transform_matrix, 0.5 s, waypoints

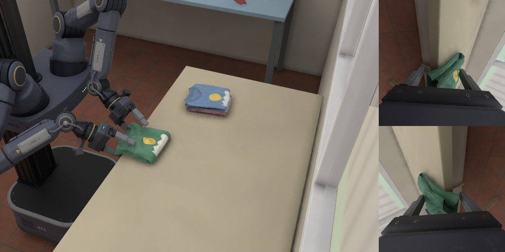R 496 -188 7, 82 25 -51, -53 3 -85, 89. L 496 -79 9, 82 -22 -52, 53 -3 85, 88. Base. Camera 1043 -1069 996, -25 71 -65, 94 35 2
right matrix: 0.196 -0.531 0.824 0.496 -0.968 0.030 0.250 -0.188 -0.158 -0.847 -0.508 0.007; gripper: 0.089
left matrix: 0.206 0.526 0.825 0.496 0.974 -0.032 -0.223 -0.079 -0.091 0.850 -0.519 0.009; gripper: 0.088
base: 0.000 0.000 0.000

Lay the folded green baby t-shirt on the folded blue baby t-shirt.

right matrix: 0.197 -0.529 0.825 0.494 -0.968 0.029 0.249 -0.188 -0.156 -0.848 -0.507 0.011; gripper: 0.079
left matrix: 0.206 0.527 0.824 0.493 0.974 -0.033 -0.223 -0.079 -0.090 0.849 -0.521 0.013; gripper: 0.079
